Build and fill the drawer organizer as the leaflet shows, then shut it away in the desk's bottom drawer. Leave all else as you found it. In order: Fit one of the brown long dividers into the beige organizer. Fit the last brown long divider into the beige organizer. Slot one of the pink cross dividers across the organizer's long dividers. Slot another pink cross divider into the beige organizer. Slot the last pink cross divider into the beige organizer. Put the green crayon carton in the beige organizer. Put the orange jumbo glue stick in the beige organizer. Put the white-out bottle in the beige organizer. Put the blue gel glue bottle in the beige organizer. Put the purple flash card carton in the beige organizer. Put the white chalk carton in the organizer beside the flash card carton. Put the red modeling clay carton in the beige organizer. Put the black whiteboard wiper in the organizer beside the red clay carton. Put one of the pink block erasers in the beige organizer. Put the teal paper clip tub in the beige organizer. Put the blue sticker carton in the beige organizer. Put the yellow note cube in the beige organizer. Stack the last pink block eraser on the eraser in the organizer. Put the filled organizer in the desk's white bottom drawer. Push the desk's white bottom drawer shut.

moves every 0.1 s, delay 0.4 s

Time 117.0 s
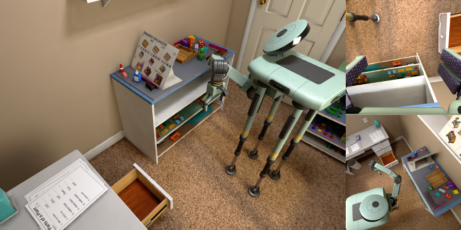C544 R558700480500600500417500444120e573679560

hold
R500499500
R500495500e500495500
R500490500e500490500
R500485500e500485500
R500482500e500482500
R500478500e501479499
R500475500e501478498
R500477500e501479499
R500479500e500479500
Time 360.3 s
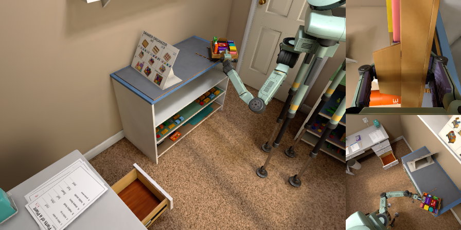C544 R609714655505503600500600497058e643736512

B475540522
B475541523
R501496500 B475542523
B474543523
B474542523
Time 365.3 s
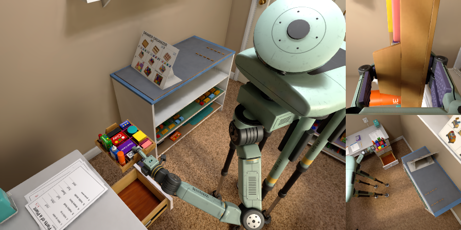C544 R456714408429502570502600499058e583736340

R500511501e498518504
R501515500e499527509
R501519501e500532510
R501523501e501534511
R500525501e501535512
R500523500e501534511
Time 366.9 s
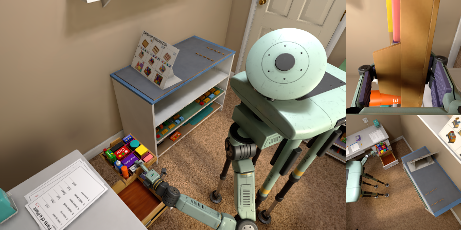C544 R455745408429502570502600499058e584765339

R500519500e500532510
R501518500e500531509
R501519501e500532509
R500517501e499531508
R500515501e498530507
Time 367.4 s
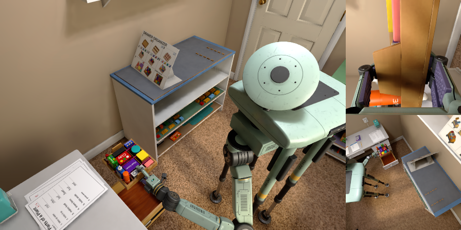C544 R455757408429502570502600499058e584777339

R500510500e498525507
R501504500e500519509
Re502512510
Re501510511
Re501509510
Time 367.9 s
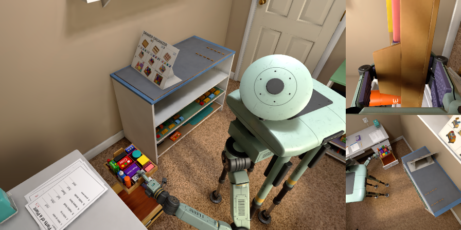C544 R455768408429502570502600499058e583788338

Re500510510
R500497501e500509510
Re500509509
Re500508509
R500498501e500510510
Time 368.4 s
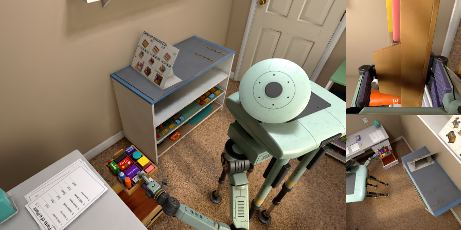C544 R456769408429502570502600499058e583789338

R501500500e501510512
R501505500e502512513
R500511500502500502500e503514515
R500518500501500501500e504515517
R500525500500500501500e506517520
R500530500e507518522
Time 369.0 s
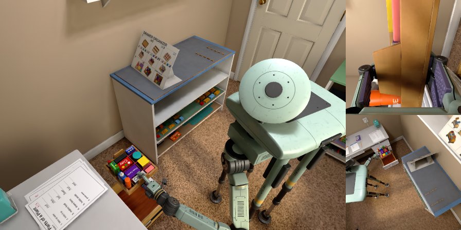C544 R456770408429502570502600499058e584790339

R500532499501501501500e506518522
R500531499500501501500e505516520
R501526500e504513517
R501519500501500502500e504512516
R500510500e502510513
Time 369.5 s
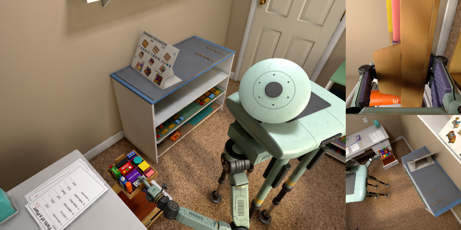C544 R455784407429505570504600497058e587795345

R500504500e501508511
R500500501502500502500e501508511
Re501507510
Re501506509
Re501507509
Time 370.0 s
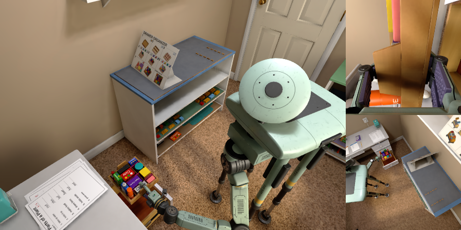C544 R455797407430508571506600494058e588797348

Re501507509
Re501507509
R501497500e501506509
R500499500e501506509
R499502500502500502500e500506509
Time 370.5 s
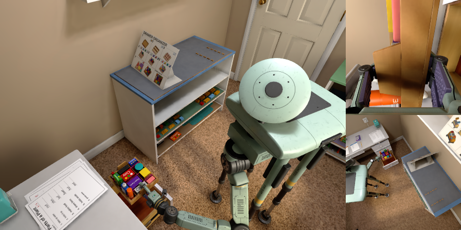C544 R455797407430509571507600494058e588798348

R498507500501500501500e499506508
R497512500500500500500e498506507
R496517498499500500500e497506507
R496521498498500499500e496506507
R495527498497500498500e494505507
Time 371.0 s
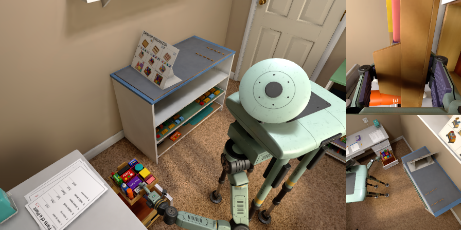C544 R455800407430511571508599493058e587797348

R493531498497500498500e492505506
R493533498497500497500e490505506
R493532498496500497500e489504504
R493529499495500496500e488501501
R493525500495500495500e486498498
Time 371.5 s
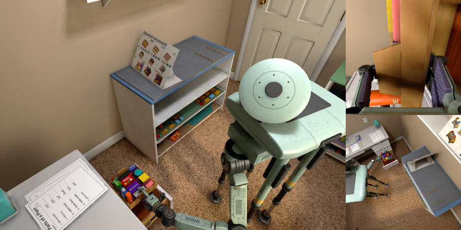C544 R452816406431522569516598485058e583797347

R493523501495500494500e483495495
R493523501494500494500e481494495
R493521502494500495500e482496498
R494518503496500497500e485500502
R496516502498500499500e490504506
